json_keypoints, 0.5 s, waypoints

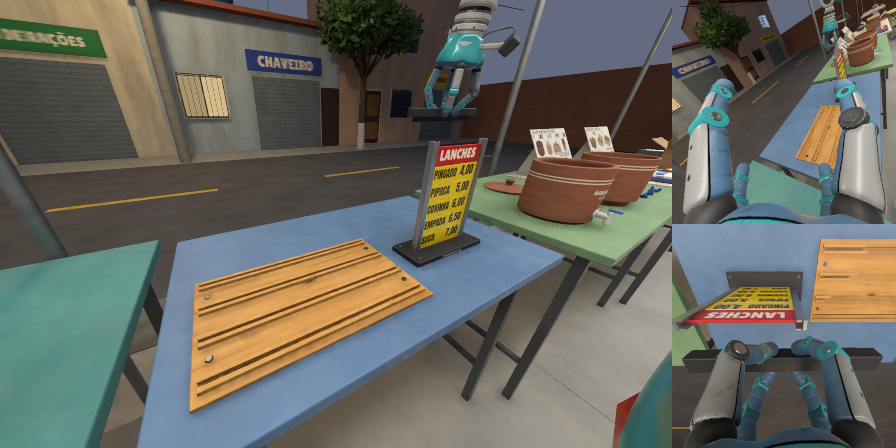R 449 -572 353, 14 -2 -99, 79 60 10, 24, tips 0 -18 122, 20 0 123, 0 19 122, -19 0 121. L 414 177 395, 46 -88 -7, -82 -46 33, 126, tips 0 73 123, 73 0 123, 0 -73 123, -73 0 123. Base. Head -37 25. Camera 150 -55 338, 73 -54 -43, -60 -80 0
{"right": {"points": [431.4, -570.3, 471.9, 431.2, -585.4, 350.9, 465.9, -559.1, 355.4], "thumb": [0.0, -18.2, 121.8], "index": [20.0, 0.0, 122.5], "middle": [0.0, 19.0, 121.7], "ring": [-19.3, 0.0, 121.4]}, "left": {"points": [358.5, 282.5, 403.8, 353.9, 143.0, 419.5, 474.4, 210.2, 371.2], "thumb": [0.0, 72.7, 123.1], "index": [72.8, 0.0, 123.1], "middle": [0.0, -72.8, 123.1], "ring": [-72.8, 0.0, 123.1]}, "base": [0.0, 0.0, 0.000], "head": [-0.638, 0.443]}

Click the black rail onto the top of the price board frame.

{"right": {"points": [419.9, -633.5, 468.4, 417.6, -642.9, 348.0, 440.7, -625.6, 349.6], "thumb": [0.0, 13.7, 96.7], "index": [-23.5, -0.5, 80.0], "middle": [2.0, -23.0, 84.7], "ring": [21.7, -1.0, 85.4]}, "left": {"points": [359.2, 281.7, 404.0, 354.7, 142.2, 419.7, 475.1, 209.4, 371.5]}, "base": [1.0, 0.0, 0.000], "head": [-0.637, 0.444]}
